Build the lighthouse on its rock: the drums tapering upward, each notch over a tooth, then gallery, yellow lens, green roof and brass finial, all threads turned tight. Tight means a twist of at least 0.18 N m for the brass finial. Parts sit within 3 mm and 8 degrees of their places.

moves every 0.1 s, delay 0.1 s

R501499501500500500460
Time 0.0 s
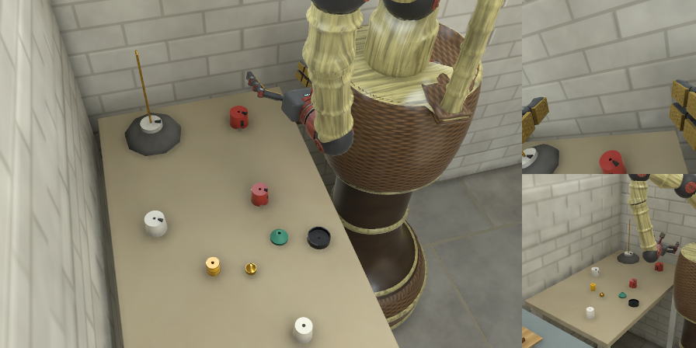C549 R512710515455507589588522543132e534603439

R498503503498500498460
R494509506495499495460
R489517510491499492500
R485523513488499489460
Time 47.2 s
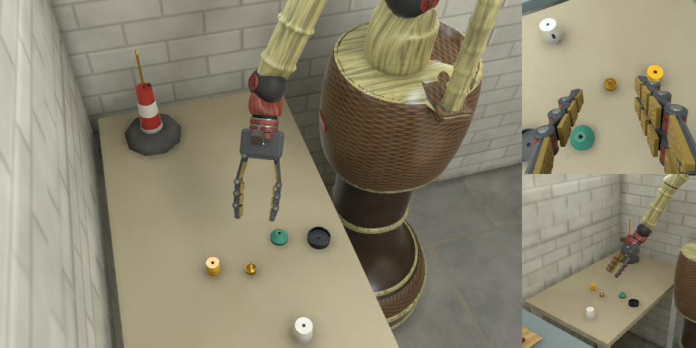C549 R503738427492574433401500512061e556599502

R528508451498489500500
R528509452499489500500
R527509453499489500500
R525510457499490500500
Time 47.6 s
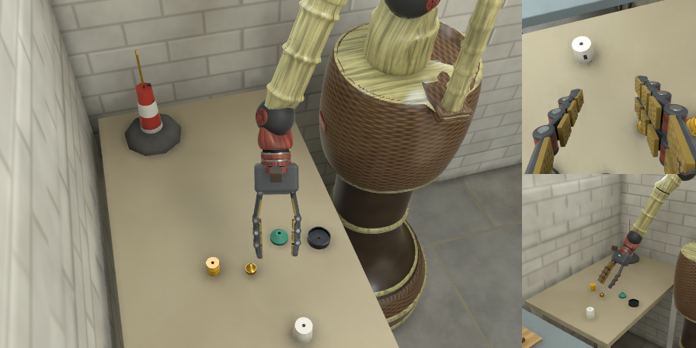C549 R514743405503573432400500496061e555604492

R522510462499492500500
R517509471499494500500
R512506481499495500500
R506502491
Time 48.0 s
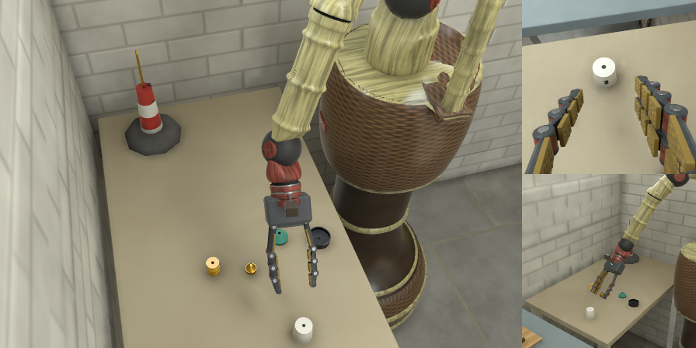C549 R522748390510573432401500485061e553609481

hold
R501498501499500500500
hold
R502499499
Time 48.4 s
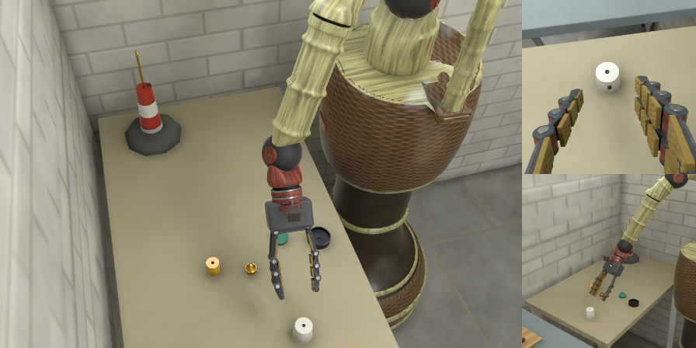C549 R523748389511572432401500484061e553611479

R504502489500499500500e495505488
R505506479500498500500
R506512473500498500500
R507517473500497500500
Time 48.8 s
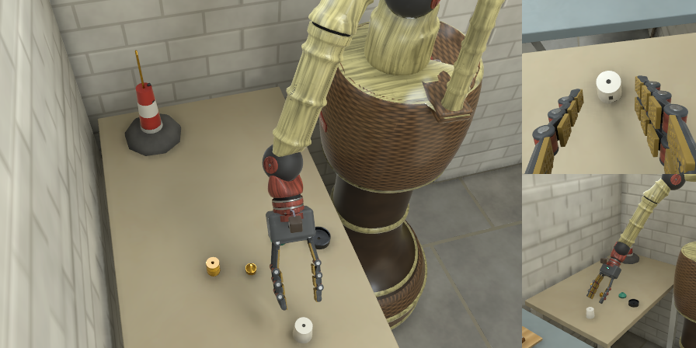C549 R524751382513572432402500482061e552613475

R506522479500497500500
R504523486499498500500
R503519494499499500500
R502511498499499501500
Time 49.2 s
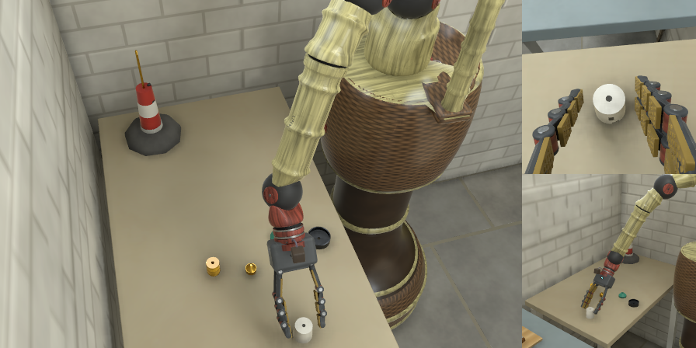C549 R526761373516572433402501478061e549622467

R501504501
hold
hold
R500498500500500500460
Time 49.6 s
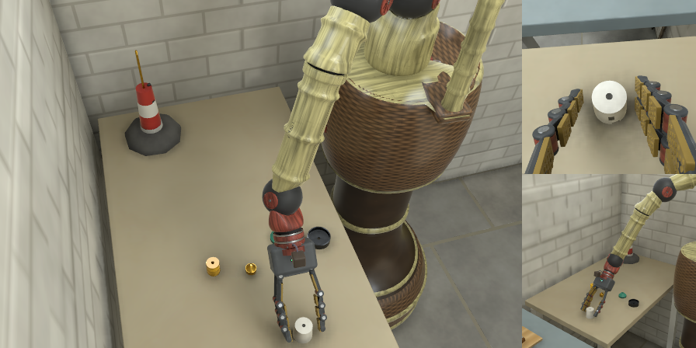C549 R526763373516572433403500477061e549626466

R501498501500500500460
R501498501500500500460
hold
R501498501500500500460
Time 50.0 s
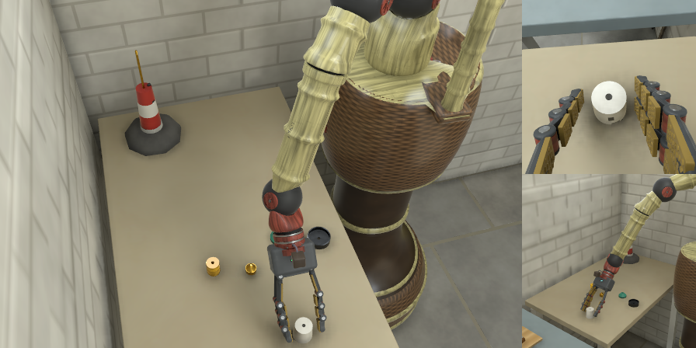C549 R526763373516572433403500477058e549626466

R501498501500500500460
R501498501500500500460
R501498501500500500460
hold
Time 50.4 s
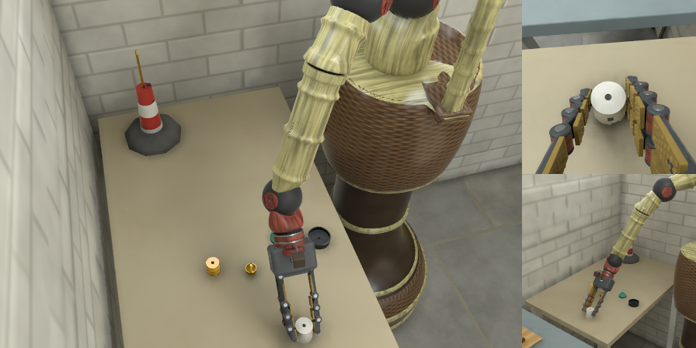C549 R526763373516572433403500477039e549626466

hold
hold
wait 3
R500498502
hold
